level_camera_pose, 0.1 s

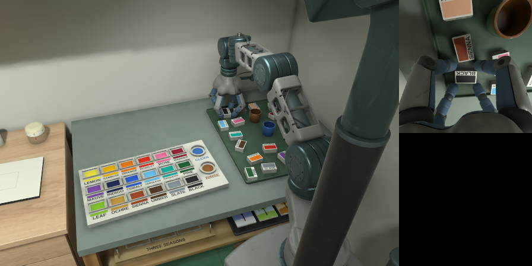R 105 746 1100, 0 100 0, -56 0 -83, 54, tips 0 -37 157, 36 0 157, 0 36 157, -36 0 157. Base. Camera 774, 0 62 79, 100 0 0
R526687525500600500444500417054t500500500i500500500m500500500r500500500 B500500500

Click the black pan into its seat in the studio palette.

R526687525500600500444500417043t500507500i495500500m500495500r505500500
